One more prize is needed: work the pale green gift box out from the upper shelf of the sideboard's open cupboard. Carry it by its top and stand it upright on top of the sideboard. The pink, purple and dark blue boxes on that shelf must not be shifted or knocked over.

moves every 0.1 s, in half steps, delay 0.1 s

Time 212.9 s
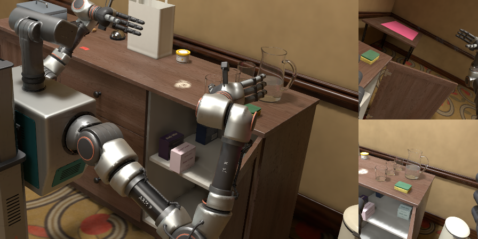C526 R551636585536509593591475467126t500425645i523574647m500574647r477574647e524708501 L463640731584507445451464421126t500576645i523426647m500426647r477426647e377701729

hold
B500500498
B501500491
B502500482
B503500473
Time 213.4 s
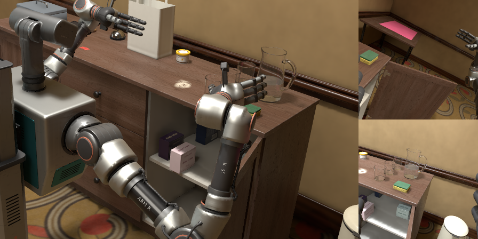C526 R551636581538509592590475465126t500425645i523574647m500574647r477574647e522708498 L467640730582507443449464422126t500576645i523426647m500426647r477426647e381701730

B504500464
B505500456
B506501449
B507501443
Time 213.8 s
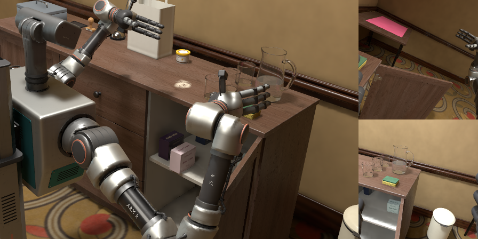C526 R550636563550509586585475453126t500425645i523574647m500574647r477574647e510708484 L487640721574507433439464429126t500576645i523426647m500426647r477426647e401701733

B508501437
B509502432
B509502427
B509503424
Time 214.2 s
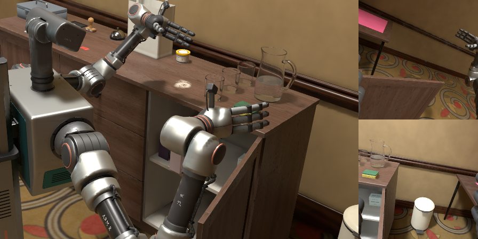C526 R544636535567509574573475436126t500425645i523574647m500574647r477574647e488708466 L515640703558507419426464444126t500576645i523426647m500426647r477426647e434701732

B510504422
B510504421
B509505421
B508506421
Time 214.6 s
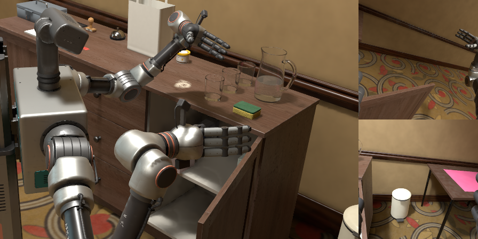C526 R529636505583509555556475421126t500425645i523574647m500574647r477574647e458708452 L542640675536507407414464464126t500576645i523426647m500426647r477426647e470701724

B508506423
B508505426
B507506431
B505506435
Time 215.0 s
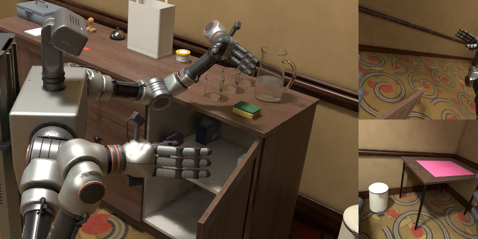C526 R508636482593509535536476410126t500425645i523574647m500574647r477574647e426708447 L560640644514507401408464484126t500576645i523426647m500426647r477426647e501701708

B505505441
B504505447
B503505454
B502504462
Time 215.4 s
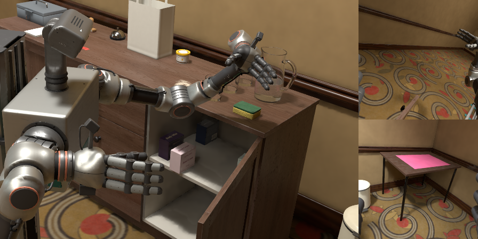C526 R488636469598509519520475405126t500425645i523574647m500574647r477574647e402708448 L567640621497507400407464500126t500576645i523426647m500426647r477426647e520701693

B502503470
B502502479
B501501488
hold
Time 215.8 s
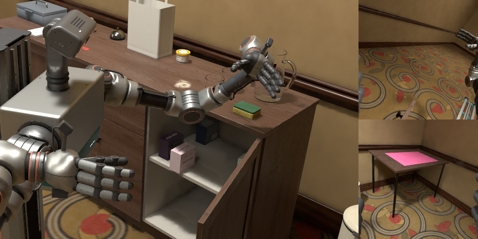C526 R480636465599509512513475404126t500425645i523574647m500574647r477574647e393708450 L569640610491507401407464506126t500576645i523426647m500426647r477426647e527701686

hold
hold
hold
hold
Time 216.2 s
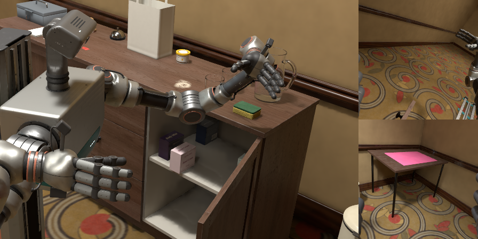C526 R480636465599509512513475404126t500425645i523574647m500574647r477574647e393708450 L569640611491507401407464506126t500576645i523426647m500426647r477426647e527701686

hold
R500502500 L500502500
R500512500e500512500 L500512500e500512500
R500528500e500528500 L500528500e500528500
R500542500e500542502 L500542500e500540500
R500550500e499550504 L500550500e498548502
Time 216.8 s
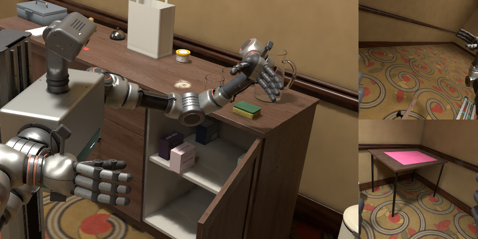C526 R480640465599509512513475404126t500425645i523574647m500574647r477574647e393714450 L568644611491507401407464506126t500576645i523426647m500426647r477426647e526707686

R500550500e501550504 L500550500e498548500
R500540500e500540500 L500540500e500540500
R500536500e500536498 L500536500e502536500
R500538500e500538498 L500538500e502538500
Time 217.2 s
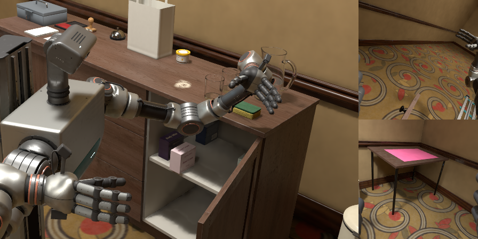C526 R480651465599509512513475404126t500425645i523574647m500574647r477574647e393724450 L568654611491507401407464506126t500576645i523426647m500426647r477426647e526717686

R500534500e501532496 L500532500e504534497
R500518500e501518496 L500518500e504520497
R500504500 L500504500
hold
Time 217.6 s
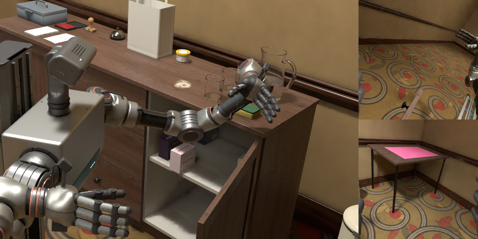C526 R480656465599509512513475404126t500425645i523574647m500574647r477574647e393728450 L569660611491507401407464506126t500576645i523426647m500426647r477426647e527722686

hold
hold
L496504501t500499500i500501500m500501500r500501500
L476512501495500495500t500495500i500505500m500505500r500505500
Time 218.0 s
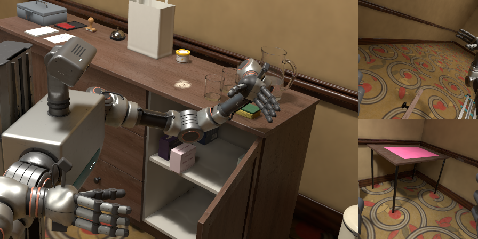C526 R480656465599509512513475404126t500425645i523574647m500574647r477574647e393728450 L568660611491507401407464506126t500576645i523426647m500426647r477426647e526722686

L454524505488500488500i500505500m500505500r500505500
L431540512485498482500t500495500i500505500m500505500r500505500
L416552520483496480500t500496500i500503500m500503500r500503500
L413560529485492480500t500495502i500503501m500503501r500503501
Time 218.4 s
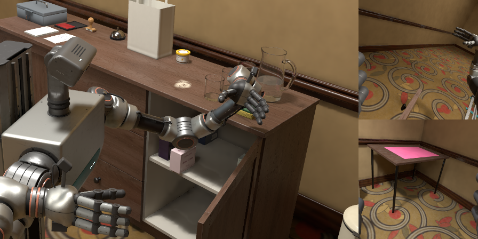C526 R480656465599509512514475404126t500425645i523574647m500574647r477574647e393728450 L557667612493499400404474507120t500570645i523432647m500432647r477432647e517739691

L420568536489488481500t500500499i500501500m500501500r500501500
L427574543493486483500t500498501i500502500m500502500r500502500
L437576550498482484500t500490502i500505501m500505501r500505501e396582537
L446578556500478486500t500499500i500500499m500500499r500500499
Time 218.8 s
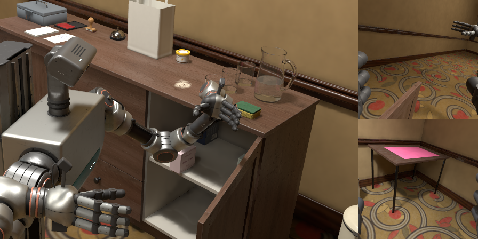C526 R480656465599509512514475404126t500425645i523574647m500574647r477574647e393728450 L540682621504492400401488497115t500568646i523435647m500435647r477435647e496759700

L454580561503476490500t500502498
L465580566507476493500t500505498i500497499m500497499r500497499
L474582569509474495500t500503499
L482582571512472496500i500499500m500499500r500499500
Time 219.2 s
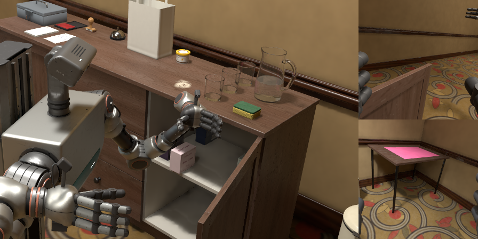C526 R480656465599509512514475404126t500425645i523574647m500574647r477574647e393728450 L531699635523494403403497478115t500567645i523434646m500434646r477434646e468771707

L488580572512470500500
L497580573512470502500
L501580575513470504500
L509578574513470506500
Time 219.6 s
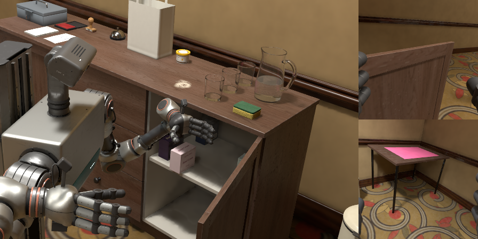C526 R480656465599509512514475404126t500425645i523574647m500574647r477574647e393728450 L529717651545502410410500455117t500568645i523434646m500434646r477434646e442776706

L515574573513470508500
L519574574514470510500
L525572573514470510500
L531570572514472510500
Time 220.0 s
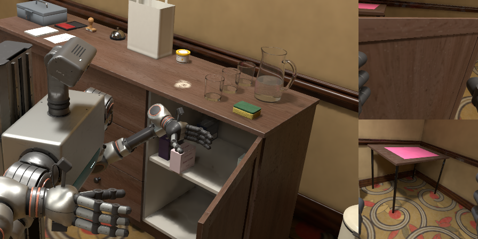C526 R480656465599509512513475404126t500425645i523574647m500574647r477574647e393728450 L533734668563514424423499436117t500568645i523434646m500434646r477434646e429776705

L537570571512472510500
L541566573510472511500e493500497
L545562572510474513500e507500503
L551558573510476513500
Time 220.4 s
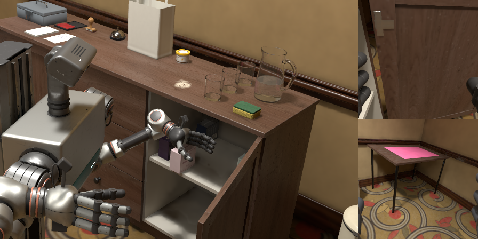C526 R480656465599509512513475404126t500425645i523574647m500574647r477574647e393728450 L541750685576525440438500422117t500568645i523434646m500434646r477434646e427776705

L555554573508478511500
L557550573508480511500
L562544576507480509500
L564538578505484509500
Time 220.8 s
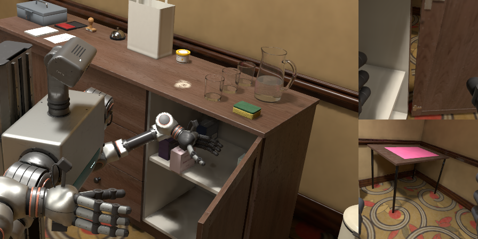C526 R480656465599509512513475404126t500425645i523574647m500574647r477574647e393728450 L554762702582535454451500413117t500568645i523434646m500434646r477434646e434774709

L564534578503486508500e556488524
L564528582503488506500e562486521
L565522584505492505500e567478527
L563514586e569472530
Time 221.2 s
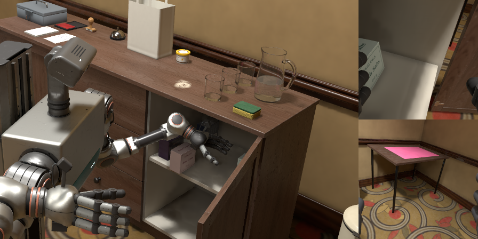C526 R480656465599509512513475404126t500425645i523574647m500574647r477574647e393728450 L568769720583540462459499409117t500568645i523434646m500434646r477434646e447770715

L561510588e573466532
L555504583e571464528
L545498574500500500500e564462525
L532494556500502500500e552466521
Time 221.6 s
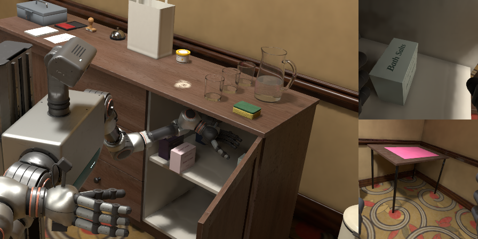C526 R480656465599509512513475404126t500425645i523574647m500574647r477574647e393728450 L580772739583541462459500409117t500568645i523434646m500434646r477434646e463762721

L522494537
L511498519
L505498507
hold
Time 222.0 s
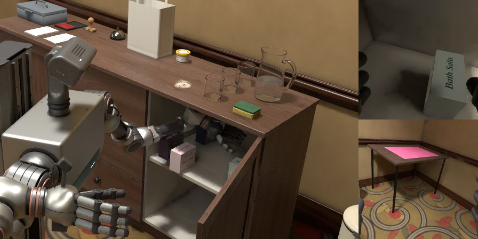C526 R480656465599509512513475404126t500425645i523574647m500574647r477574647e393728450 L584771746583541462458500409117t500568645i523434646m500434646r477434646e468759723

hold
L491506479503506508500t500497500i500503500m500503500r500503500
L482512458508510513500t500491500i500509500m500509500r500509500
L486522447511512519500t500488500i500512500m500512500r500512500
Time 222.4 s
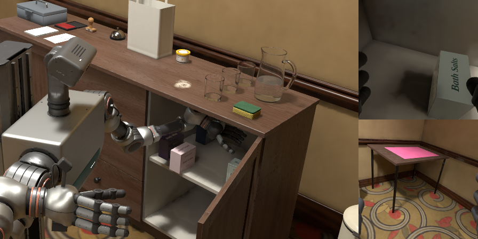C526 R480656465599509512513475404126t500425645i523574647m500574647r477574647e393728450 L583772743580545460456500410114t500567645i523435647m500435647r477435647e465759724

L496534446511512521500i500512500m500512500r500512500
L511544450509510519500t500493500i500505500m500505500r500505500
L522550456508506515500t500495500i500504500m500504500r500504500e527502488
L528546468505504509500t500503500i500503500m500503500r500503500
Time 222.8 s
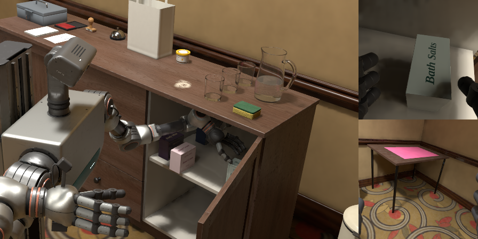C526 R480656465599509512513475404126t500425645i523574647m500574647r477574647e393728450 L583780732570559459449500414092t500556645i523447646m500447646r477447646e467758724

L529540476503502506500t500493501i500509500m500509500r500509500
L524530484t500499499i500501500m500501500r500501500
L517522489t500495499i500501500m500501500r500501500
L509510495t500499499i500496500m500496500r500496500
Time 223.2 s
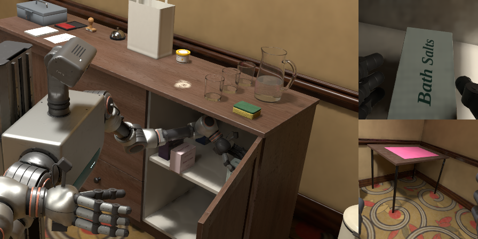C526 R480656465599509512513475404126t500425645i523574647m500574647r477574647e393728450 L589789727567562459448500415084t500553646i523452647m500452647r477452647e473759721

hold
Li500498500m500498500r500498500
L500500500
L500500498t500496500i500503500m500503500r500503500
L493500493t500494500i500505500m500505500r500505500
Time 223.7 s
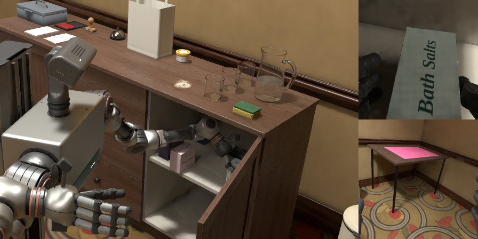C526 R480656465599509512513475404126t500425645i523574647m500574647r477574647e393728450 L590789726567562459448500414085t500552645i523449647m500449647r477449647e473759721

L486500490500498500500i500505500m500505500r500505500
L489500494t500497500i500505500m500505500r500505500
Li500505500m500505500r500505500
Lt500499500i500505500m500505500r500505500
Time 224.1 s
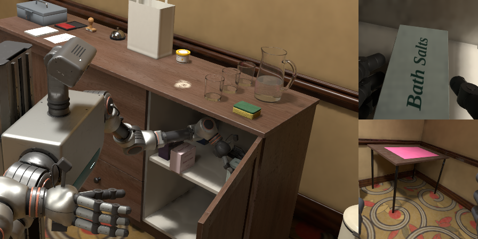C526 R480656465599509512513475404126t500425645i523574647m500574647r477574647e393728450 L588789725568562460449500414074t500547645i523455646m500455646r477455646e470760721

Lt500498500i500505500m500505500r500505500
Lt500497500i500505500m500505500r500505500
Lt500496500i500505500m500505500r500505500
Lt500495500i500505500m500505500r500505500
